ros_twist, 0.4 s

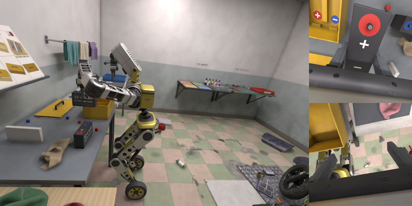R 254 -320 1081, 0 0 -100, 0 -100 0, 110. L 382 169 1044, 0 0 -100, 3 100 0, 51. Base. Camera 70 1156 1400, -17 -92 -35, -98 13 13

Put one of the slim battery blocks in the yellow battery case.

right_twist: {linear: {x: 0.000, y: 0.000, z: 0.000}, angular: {x: 0.00, y: 0.00, z: 0.00}}
right_gripper: {position: 0.110}
left_twist: {linear: {x: -0.076, y: -0.155, z: 0.002}, angular: {x: 0.00, y: 0.00, z: 0.00}}
left_gripper: {position: 0.041}
cmd_vel: {linear: {x: 0.000, y: 0.000}, angular: {z: 0.000}}
